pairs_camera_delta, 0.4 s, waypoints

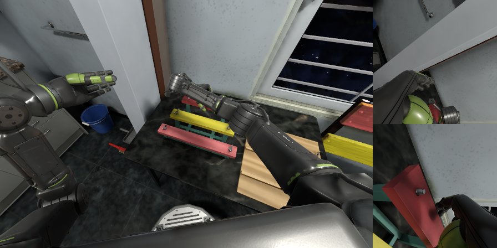R 105 -106 709, 58 66 48, 36 -74 57, 74, tips 15 2 124, 24 91 126, 6 91 125, -10 39 64, -21 39 59. L -217 -136 396, 87 -32 38, 49 37 -79, 96, tips 15 12 123, 21 -106 124, 4 -106 125, -13 -107 122, -28 -104 102. Base. Head -8 52. Camera 662, 0 -61 -79

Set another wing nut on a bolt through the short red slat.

R: position x=+0 y=-32 z=-41 grip=-1 thumb thumb_x=+0 thumb_y=+0 thumb_z=+0 index index_x=+0 index_y=+0 index_z=+0 middle middle_x=+0 middle_y=+0 middle_z=+0 ring ring_x=+0 ring_y=+1 ring_z=+1 little little_x=+0 little_y=+0 little_z=+0 | L: position x=+0 y=+0 z=+0 rotation rx=+0.0 ry=+0.0 rz=+0.0 | base forward=+0 left=+0 turn_left=+0.0
